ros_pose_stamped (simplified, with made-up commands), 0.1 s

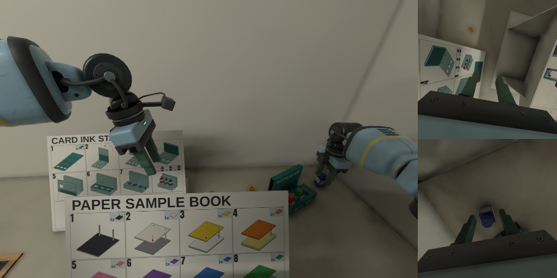R 637 -495 47, 1 0 -100, -100 10 -1, 52. L 500 117 256, 0 -21 -98, -100 1 -1, 38. Base. Head -3 30. Camera 192 -5 503, 86 -4 -51, -5 -100 0
right_pose: {position: {x: 0.6366, y: -0.4952, z: 0.0466}, orientation: {x: -0.672, y: 0.740, z: -0.003, w: 0.001}}
right_gripper: {position: 0.0519}
left_pose: {position: {x: 0.5001, y: 0.1173, z: 0.2561}, orientation: {x: 0.701, y: -0.706, z: 0.075, w: 0.072}}
left_gripper: {position: 0.0383}
base: {forward: 0.0000, left: 0.0000, turn_left: 0.000}
head: {pan: -0.052, tilt: 0.530}

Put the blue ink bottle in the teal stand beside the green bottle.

right_pose: {position: {x: 0.6366, y: -0.4952, z: 0.0465}, orientation: {x: -0.673, y: 0.740, z: -0.003, w: 0.001}}
right_gripper: {position: 0.0259}
left_pose: {position: {x: 0.5003, y: 0.1174, z: 0.2560}, orientation: {x: 0.701, y: -0.706, z: 0.075, w: 0.072}}
base: {forward: 0.0001, left: 0.0000, turn_left: 0.000}
